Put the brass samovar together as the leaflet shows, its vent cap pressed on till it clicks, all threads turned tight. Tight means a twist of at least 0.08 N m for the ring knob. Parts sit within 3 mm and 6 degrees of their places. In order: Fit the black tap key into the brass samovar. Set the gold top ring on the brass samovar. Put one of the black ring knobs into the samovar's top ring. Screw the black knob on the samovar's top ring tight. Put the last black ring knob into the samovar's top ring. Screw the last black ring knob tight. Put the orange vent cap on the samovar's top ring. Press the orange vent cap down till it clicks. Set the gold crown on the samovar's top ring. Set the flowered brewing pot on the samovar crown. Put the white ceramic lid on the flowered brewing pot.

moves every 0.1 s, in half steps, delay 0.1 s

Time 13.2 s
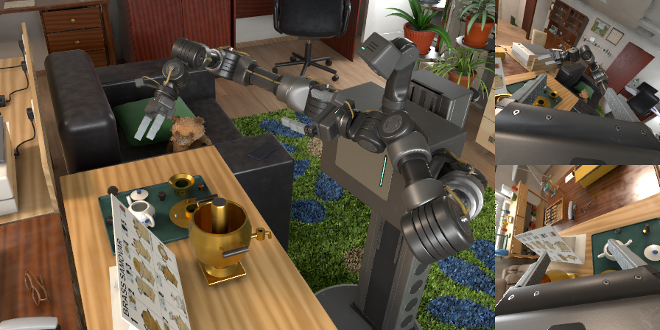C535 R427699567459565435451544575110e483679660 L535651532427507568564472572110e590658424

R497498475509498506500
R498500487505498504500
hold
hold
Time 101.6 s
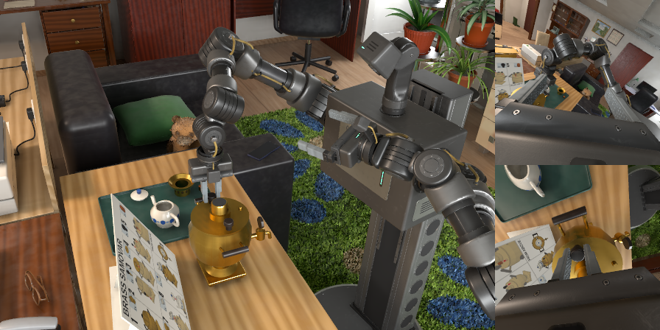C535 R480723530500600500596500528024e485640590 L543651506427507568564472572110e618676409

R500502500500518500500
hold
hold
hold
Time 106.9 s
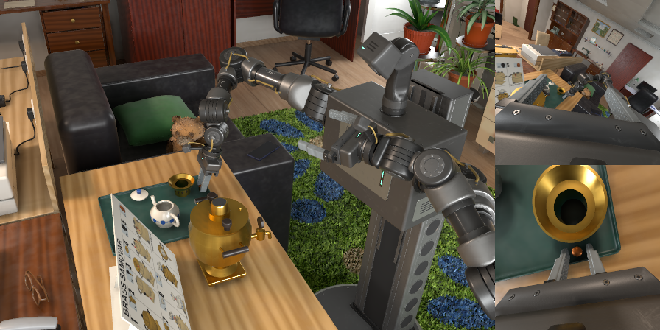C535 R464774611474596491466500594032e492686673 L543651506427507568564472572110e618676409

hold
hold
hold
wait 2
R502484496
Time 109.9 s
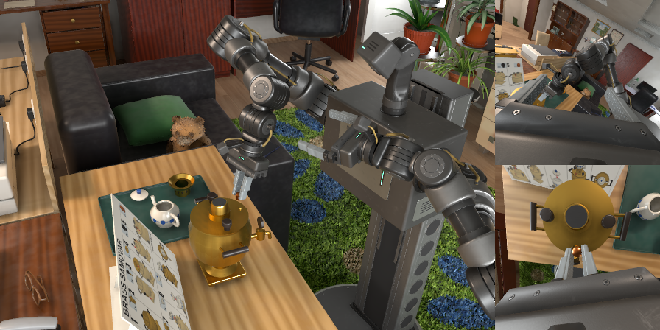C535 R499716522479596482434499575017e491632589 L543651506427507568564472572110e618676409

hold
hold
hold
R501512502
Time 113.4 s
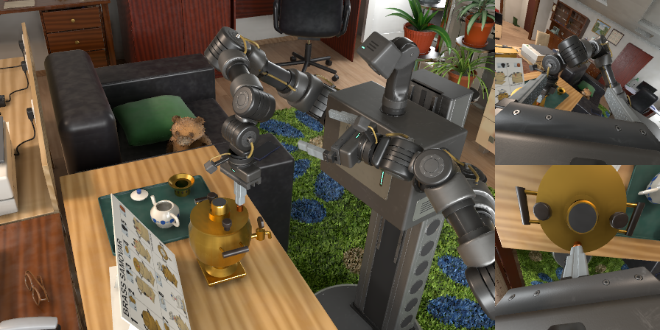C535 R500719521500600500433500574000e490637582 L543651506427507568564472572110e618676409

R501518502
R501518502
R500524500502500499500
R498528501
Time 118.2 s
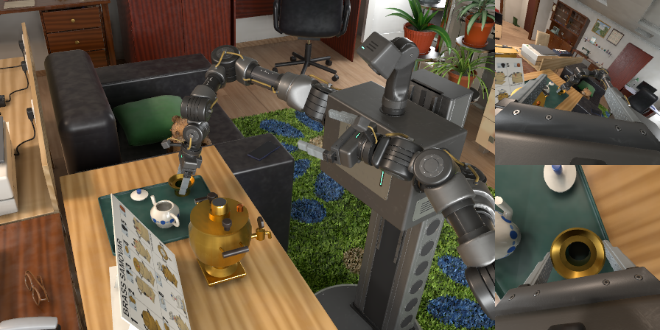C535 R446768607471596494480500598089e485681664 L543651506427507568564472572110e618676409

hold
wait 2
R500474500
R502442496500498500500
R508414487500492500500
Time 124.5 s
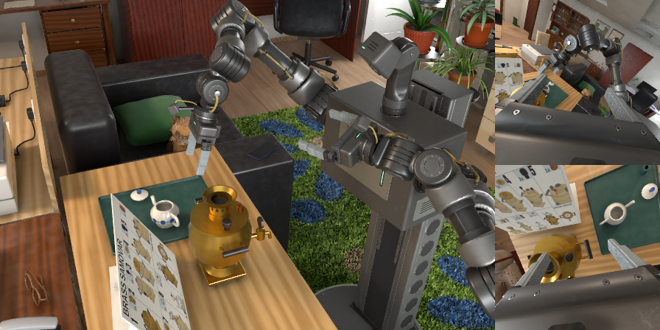C535 R466702540476595483474511596110e490629614 L543651506427507568564472572110e619676409

R455558536492538496500
R459560535492538496500
R464562532492536496500
R467564529493536498500
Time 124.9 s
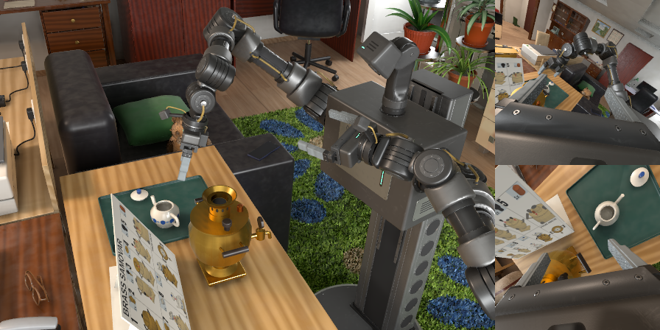C535 R458711547474595484498516599110e485636618 L543651506427507568564472572110e619676409

R469566528495538496500
R470568527496538495500
R472568526501538494500
R475568526506536495500
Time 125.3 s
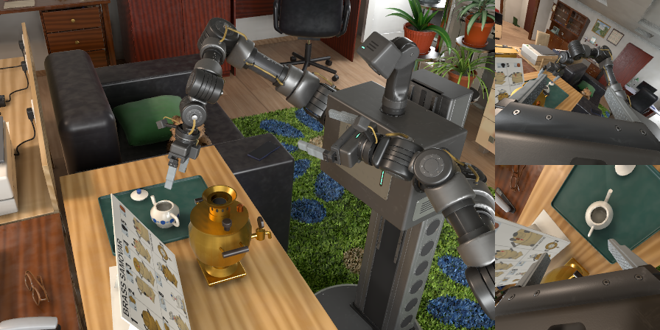C535 R450726553473596488527519594110e479646619 L543651506427507568564472572110e618676409

R478564524512534496500
R481562524515534496500
R483560525516536498500e492516446
R485560524517534500500e496514441
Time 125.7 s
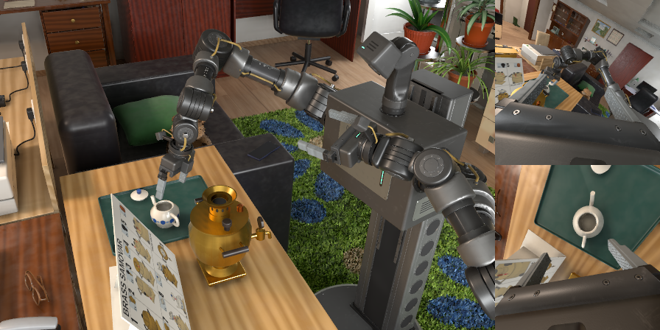C535 R446739558475597502550511586110e476652611 L543651506427507568564472572110e618676409

R484560522518532501500
R484560522518530501500
R484558519514522502500
R489548516507514502500
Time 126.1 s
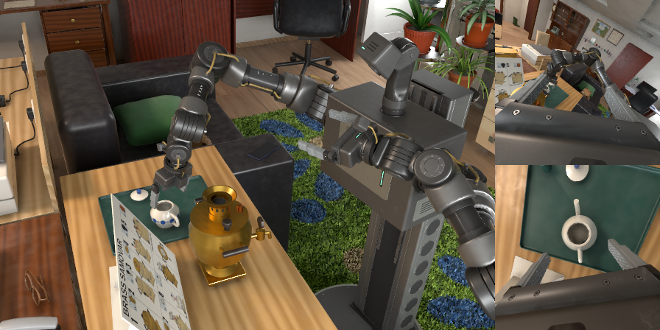C535 R443749562477596518566502575110e475656602 L543651506427507568564472572110e618676409

R494530509503506500500
R498512504
hold
hold
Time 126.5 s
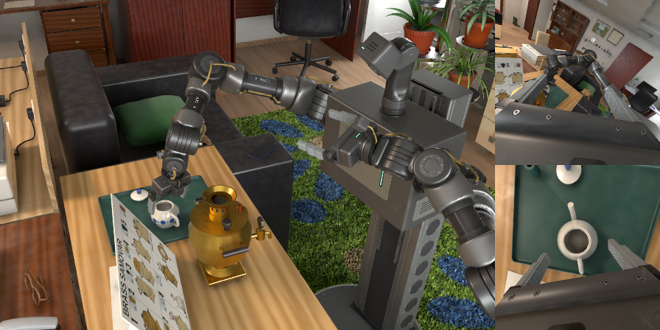C535 R441755564478595522571500571110e473661599 L543651506427507568564472572110e618676409

hold
R495526506
R488550511
R485566516
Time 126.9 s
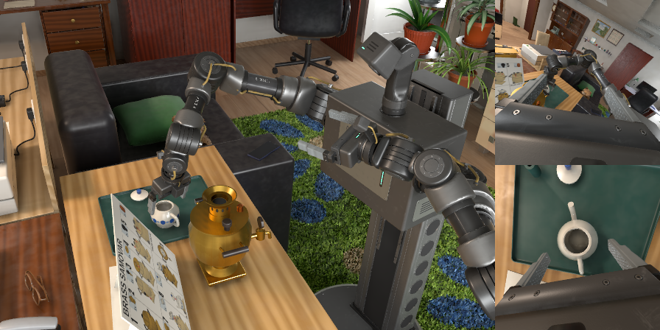C535 R441757565478595522571500571110e473662599 L543651506427507568564472572110e618676409

R484562515
R488552511
R490538507
R496522505
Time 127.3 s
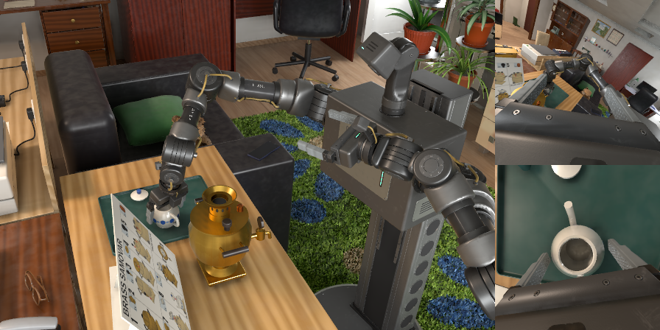C535 R438769567478595522571500571110e471670599 L543651506427507568564472572110e618676409

hold
hold
R500502500500500500468
hold
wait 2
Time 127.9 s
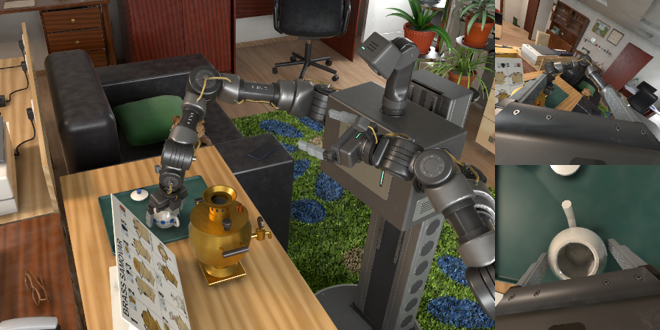C535 R438771568478595522571500571110e470672599 L543651506427507568564472572110e618676409

hold
hold
hold
hold
hold
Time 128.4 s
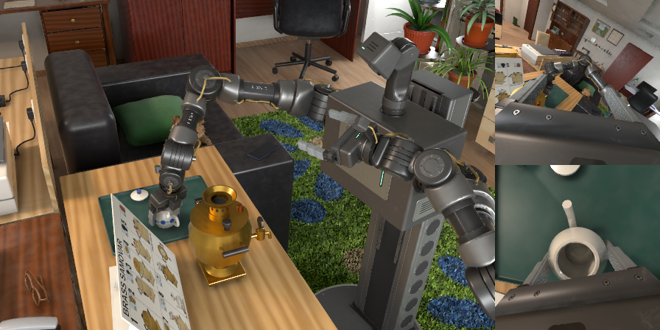C535 R438771568478595522571500571092e470672599 L543651506427507568564472572110e618676409

hold
R500470497500496500500
R502440496500490500500
R506424491498478501500
R510430490500466500500
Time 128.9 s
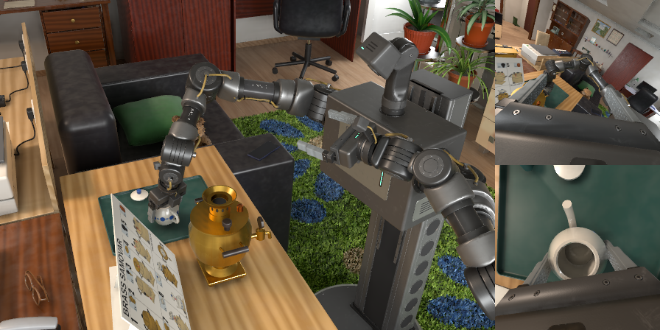C535 R438764568477595521567500574092e472666602 L543651506427507568564472572110e618676409

R512438486500460500500
R511446484500460500500
R511448482500460500500
R513448480500458500500
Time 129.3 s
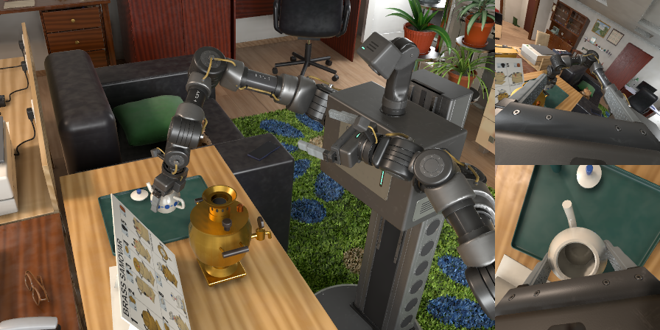C535 R440753565472595515548500588092e473659606 L543651506427507568564472572110e618676409

R517450480500458500500
R518452477500458500500
R519452476500460500500e519458516
R519452476500460500500e519458516
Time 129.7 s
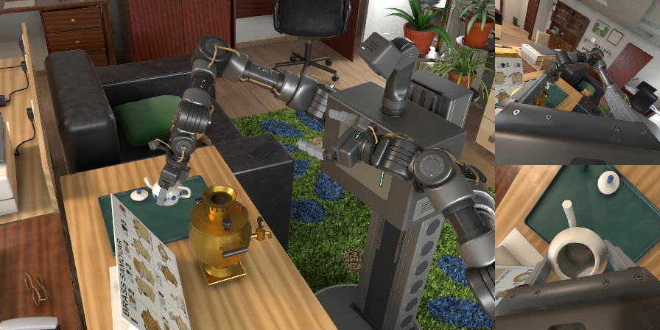C535 R443741560469595505517500599092e477650611 L543651506427507568564472572110e618676409

R522452476500458500500e519462519
R522454476500458500500e517466520
R522456476500460500500e517468517
R523456473500460500500
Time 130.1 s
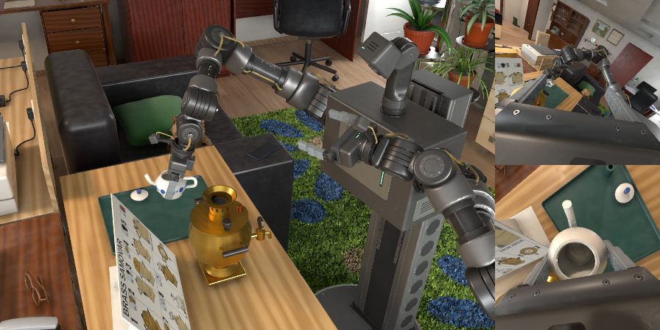C535 R447733556468595497492500600092e479645613 L543651506427507568564472572110e618676409

R524454472500458500500
R524456472500458500500
R526456471498458501500
R527458473500460500500
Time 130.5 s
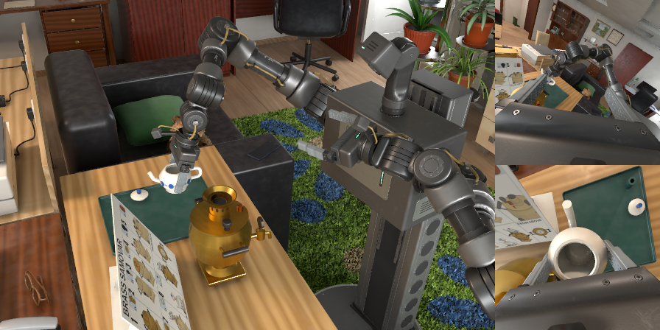C535 R451723551470595489464500593092e482641616 L543651506427507568564472572110e618676409

R527458473500460500500
R526458471500460500500
R527458470500458500500e519474506
R530458470500458500500e521472502
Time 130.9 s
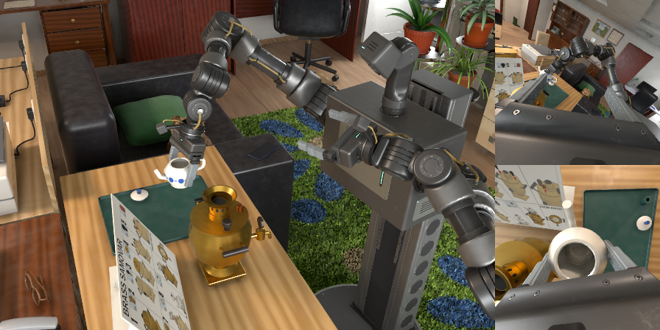C535 R457714544475595480436500577092e485636618 L543651506427507568564472572110e618676409

R530460470500460500500e518474501
R530460470500460500500e516478498
R529460469500458500500e515480496
R530462470500460500500e515480494
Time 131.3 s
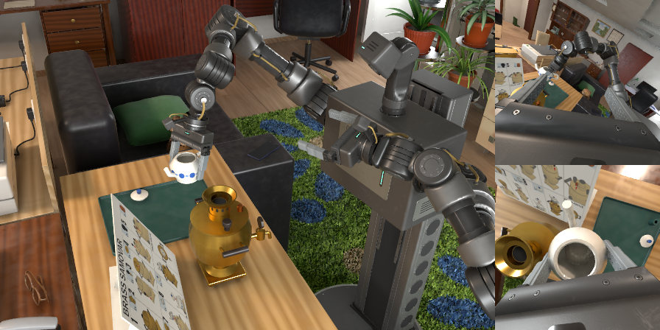C535 R463705538482595473417499555092e488632617 L543651506427507568564472572110e618676409

R532462469499460498500e516478491
R532464469500460500500e518478487
R532466469500458500500e518480484
R533466468500458500500e517480483
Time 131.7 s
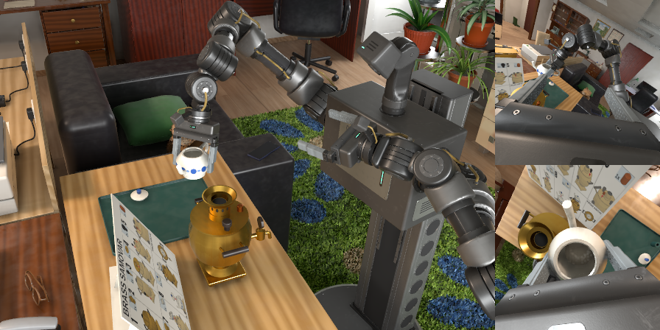C535 R468699532489595470406500533092e490629615 L543651506427507568564472572110e618676409

R535468467500458500500e517480480
R535470467498460501500e518480477
R539474466499460498500
R541478465499460498500
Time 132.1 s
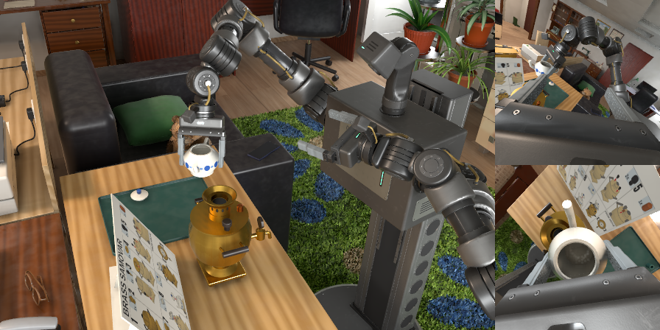C535 R475692526498595468400500504092e493626611 L543651506427507568564472572110e618676409

R540490463500460500500
R538504464500460500500
R533524471500460500500
R528542477500462500500
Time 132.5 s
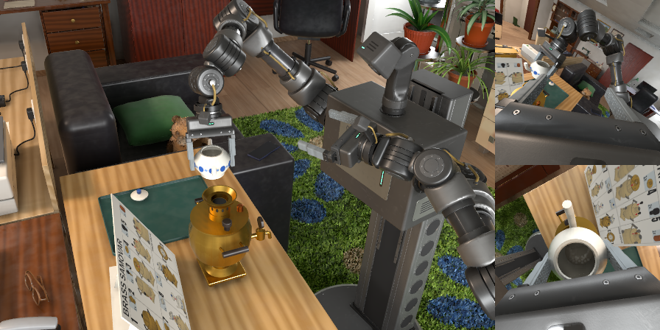C535 R483689518508595469403500476092e495624604 L543651506427507568564472572110e618676409

R518554487500472500500
R508552494499482498500
R502534499
hold
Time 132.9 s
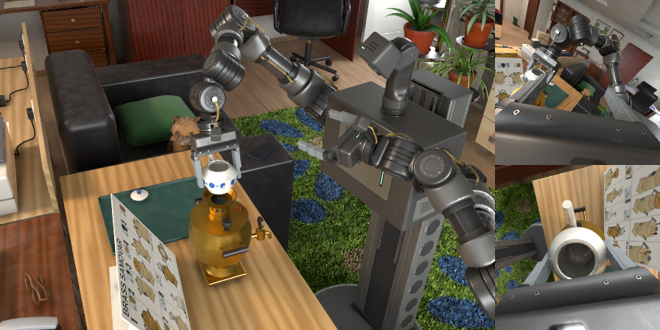C535 R487699515514595471410500456092e492628599 L543651506427507568564472572110e618676409

hold
hold
R501500502
R501504502
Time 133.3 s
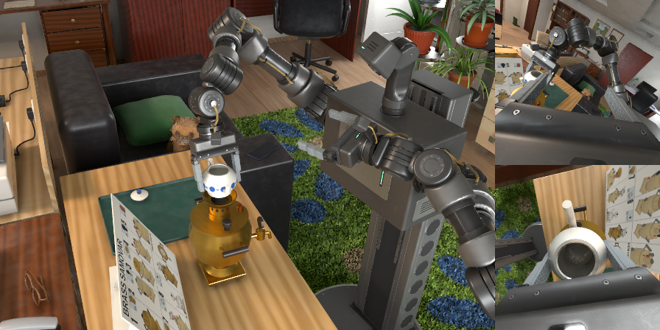C535 R487700515515594471410500455092e491629599 L543651506427507568564472572110e618676409

R500514500
R500526500
R500530500
R498526501500500503500
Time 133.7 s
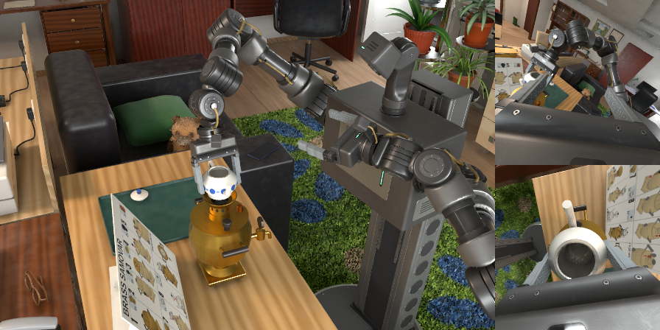C535 R487703515515594471410500455092e490630599 L543651506427507568564472572110e618676409

R501520502
R501516502
hold
hold
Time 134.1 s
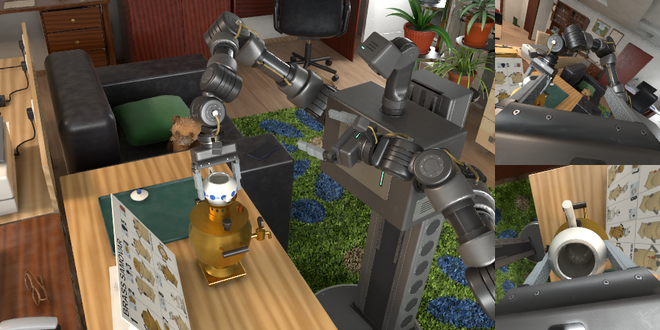C535 R487707515514595471410499455092e489632599 L543651506427507568564472572110e618676409

hold
R500504500500500500515
hold
hold
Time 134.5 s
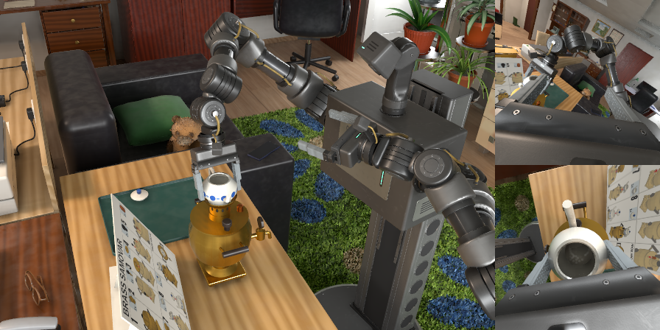C535 R487707515514595471410499455100e489632599 L543651506427507568564472572110e618676409

hold
R498486504
R494460512
R489430523e532458526
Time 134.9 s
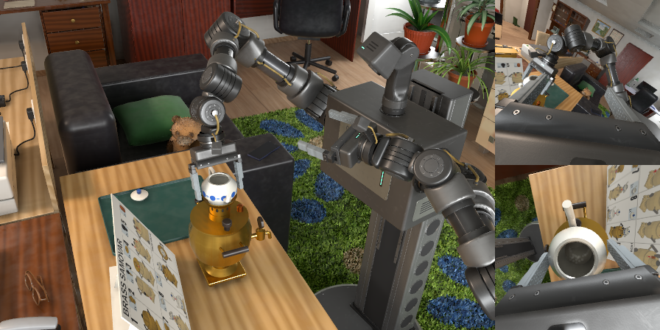C535 R486705515514595471410499455107e489632599 L543651506427507568564472572110e618676409

R487410532
R478406541502508503500
R467418549506518508500
R457444559508526514500
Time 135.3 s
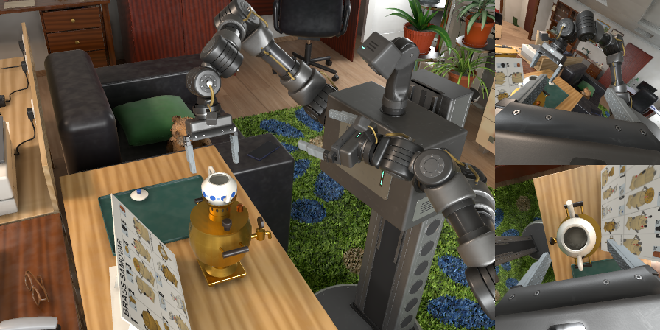C535 R483688522512595471409498459107e495624605 L543651506427507568564472572110e618676409

R449474565509530518500e525474531
R446500568510532520460e509490533
R441518568508532521460
R442532566508532521460
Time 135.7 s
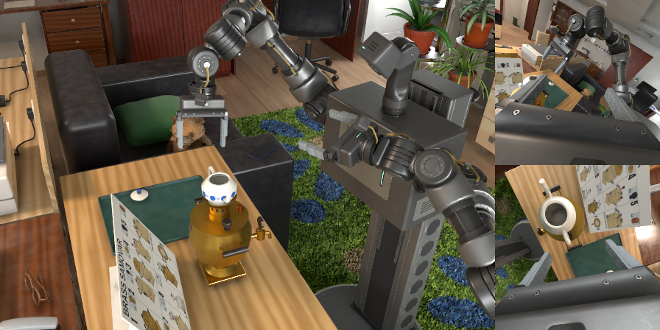C535 R473683535494597476403489478094e500619612 L543651506427507568564472572110e618676409

R442540566507534520460
R443546564505536516460
R443556567501538512500
R441564568499538506500
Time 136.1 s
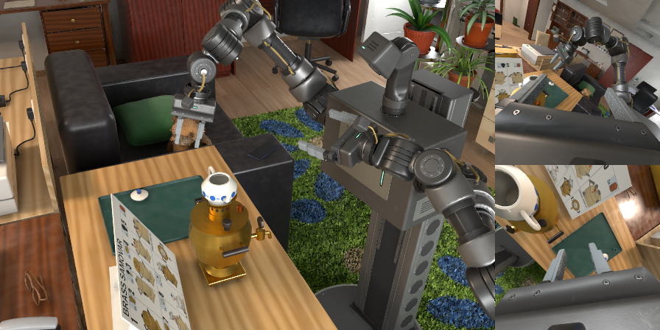C535 R461691548477596483403477501037e498621618 L543651506427507568564472572110e618676409

R442570570497538502500
R444574569496538501500e464552542
R444576566494538499500e464556542
R446576565494538499500
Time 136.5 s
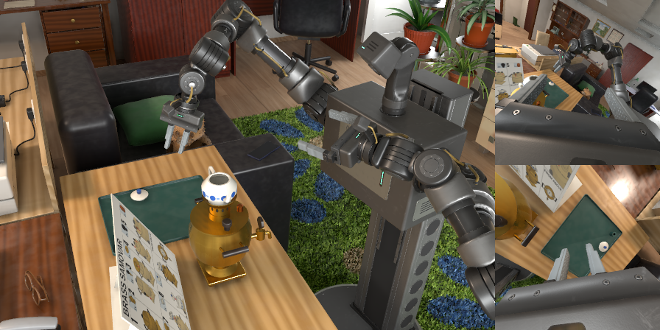C535 R450705562472595488407476528033e491630627 L543651506427507568564472572110e618676409

R446578565494538499500
R448578561494538499500
R448580561492540499500e473560535
R448582558490538497500e473568535
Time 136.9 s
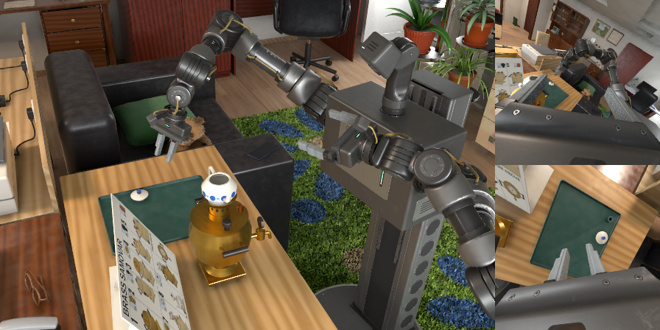C535 R439720575470595492417479552033e485642635 L543651506427507568564472572110e618676409

R448584558489538496500e479568538
R449584555486536495500e483570537
R452580553486536495500e486570538
R454582549485534496500e489576538
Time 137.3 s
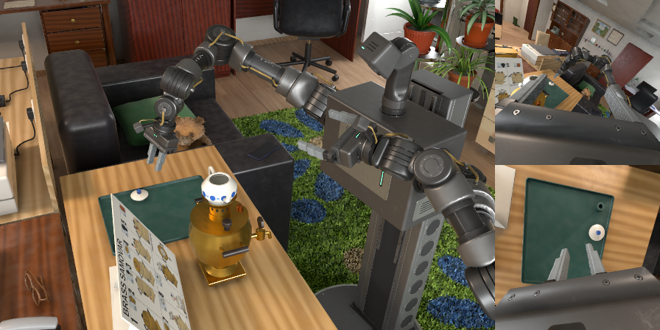C535 R429736587471595491433487573033e480656642 L543651506427507568564472572110e618676409

R453584547483534497500e492574536
R452586546484534499500
R452584543486532501500
R458578534490526503500e496556515
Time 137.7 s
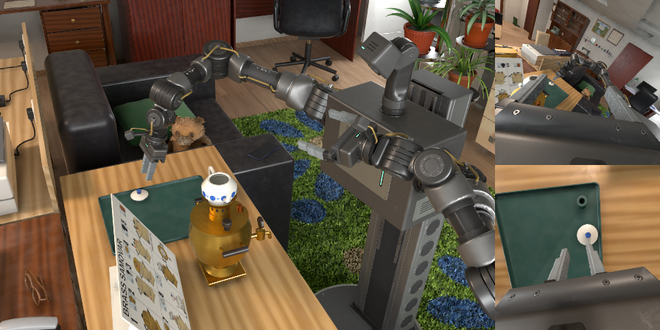C535 R419753596471595488453497588033e478671648 L543651506427507568564472572110e618676409

R470562520492514503500
R482542509
hold
R499506498
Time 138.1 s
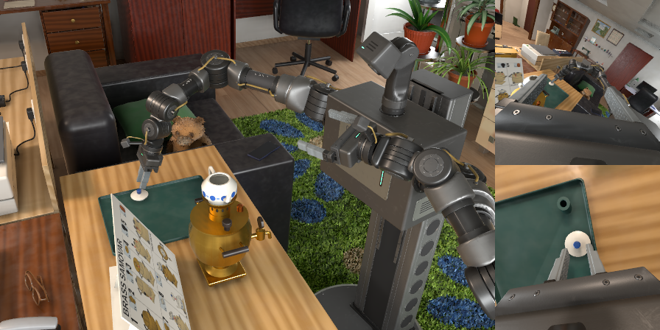C535 R413764600469594487461500592033e477680650 L543651506427507568564472572110e618676409

hold
hold
R495516496500502500500
R491528494
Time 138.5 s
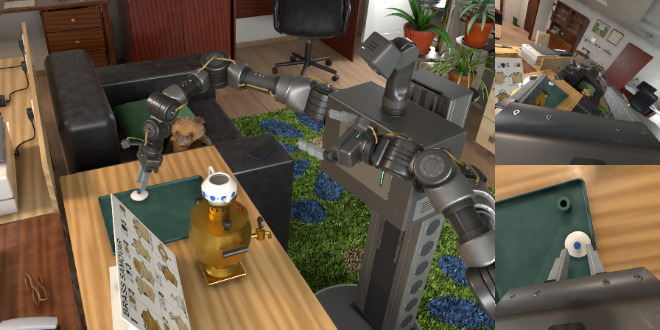C535 R413764600468594487461500592033e477680650 L543651506427507568564472572110e618676409

R491534494
R492528496
R496518498
hold
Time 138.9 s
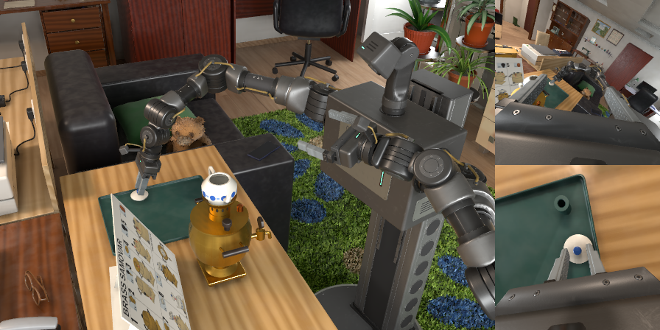C535 R412770599469594487462500592033e476683647 L543651506427507568564472572110e618676409

hold
R500500500500500500468
hold
hold
hold
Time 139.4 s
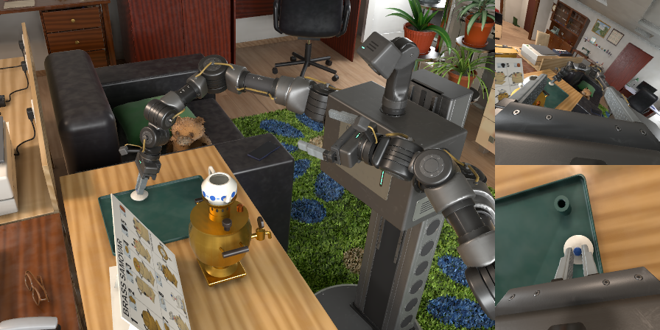C535 R411770599469594487462500592015e476683647 L543651506427507568564472572110e618676409

hold
hold
R502472499
R503442498500498500500
R509412488500496500500
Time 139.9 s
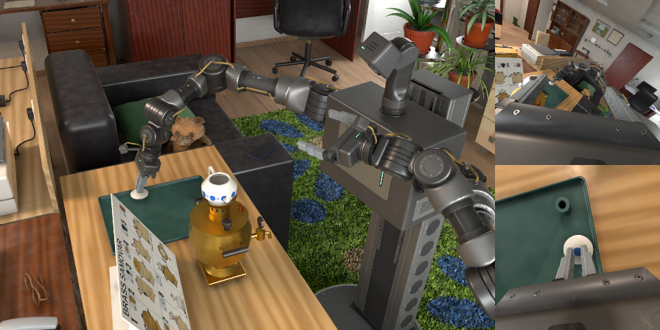C535 R411766599468594487461500592014e476683647 L543651506427507568564472572110e618676409

R520400480500492500500
R527396470500490500500
R534400462502490499500e508440491
R541406455502490499500
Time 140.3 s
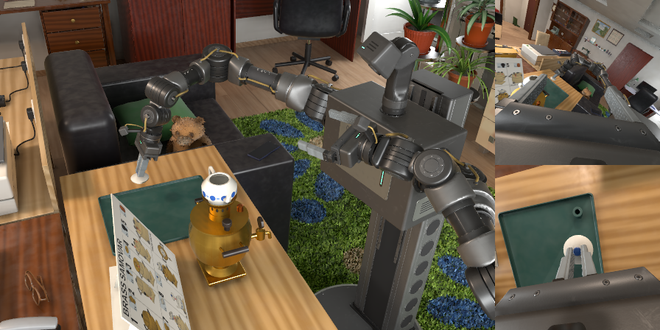C535 R416747595469594485456500590014e478674649 L543651506427507568564472572110e618676409

R546410448500488500500
R550416443500488500500e510440480
R553420441502488499500e511432472
R556422438502488499500e515424467
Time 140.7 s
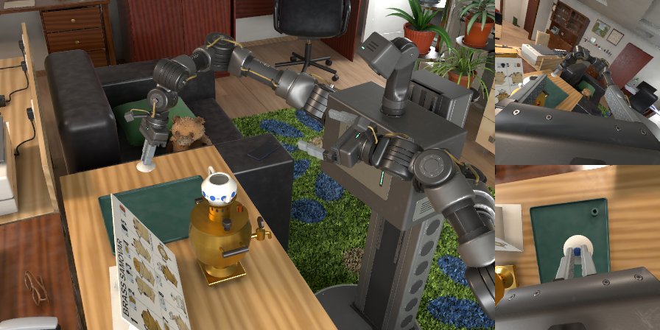C535 R425728584470594483450500586014e479664647 L543651506427507568564472572110e618676409

R558426437499488498500e518426467
R560428436499490498500
R561432435500490500500e520434460
R562434432500488500500e525430457
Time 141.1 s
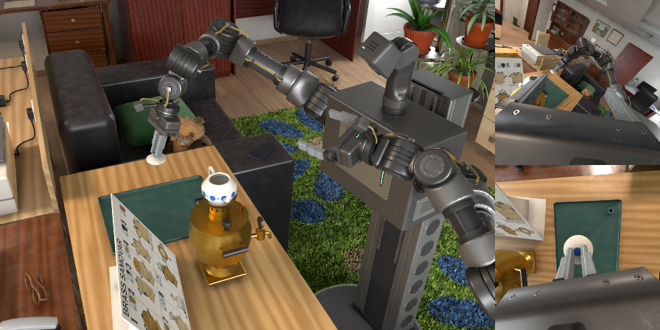C535 R436713571472594481443500582014e482650640 L543651506427507568564472572110e618676409

R563436431500488500500e526434454
R566436428500488500500e526440451
R566438428500488500500e535436449
R566442428499488498500e538436447
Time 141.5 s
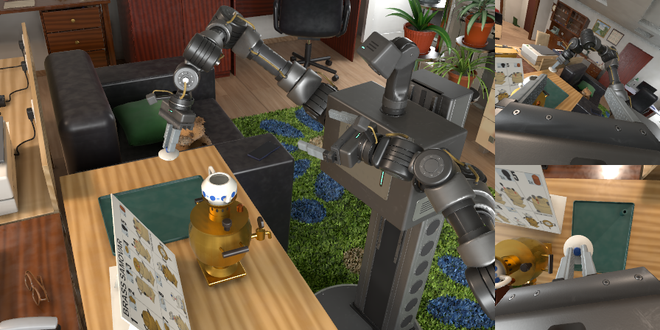C535 R449700557473594479437499577014e487638631 L543651506427507568564472572110e618676409

R566444428499488498500e535444447
R569448424500488500500e532452442
R569450424500488500500e532456439
R570454423500488500500e534460438
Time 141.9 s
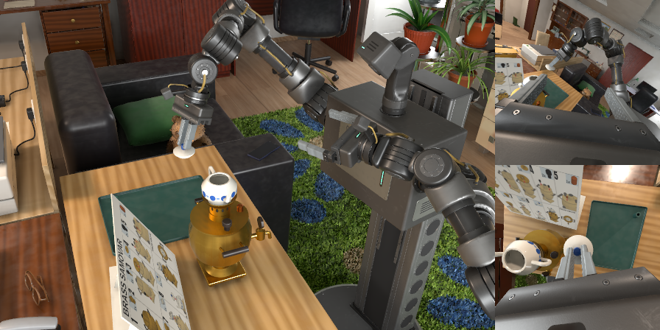C535 R463688542475594477430499572014e493627620 L543651506427507568564472572110e618676409

R570458423499490498500e536464438
R573466421499490498500
R573476421500488500500
R563496431500490500500
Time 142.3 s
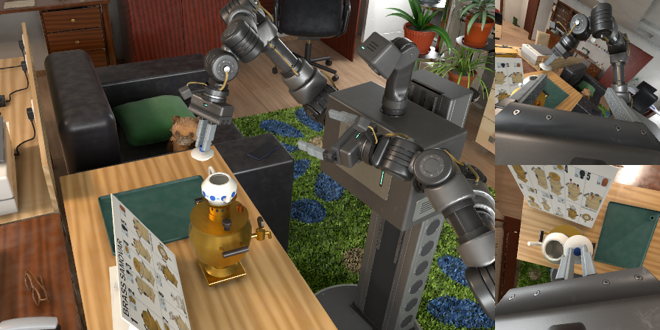C535 R477680526477594475425500566014e499620607 L543651506427507568564472572110e618676409

R550516446500494500500
R531532465
R517538483499498498500
R506528495
